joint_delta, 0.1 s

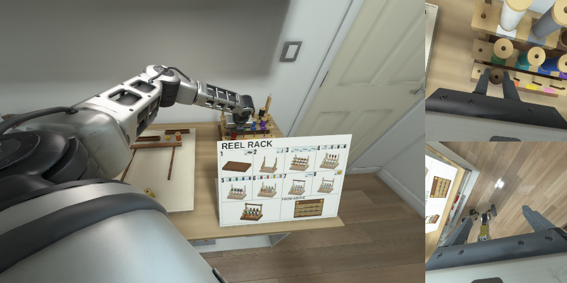R joints 101 71 -93 114 -84 95 -137, 387 -314 264, 0 0 -100, 0 -100 0, 110. L joints 87 38 -111 71 68 -64 88, 593 323 104, 30 29 -91, 70 -71 0, 28. Torso joints 470. Base. Head 40 43. Camera 104 53 548, 56 47 -68, 64 -77 0

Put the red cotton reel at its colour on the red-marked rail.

L489496500491495509501472 B500500500
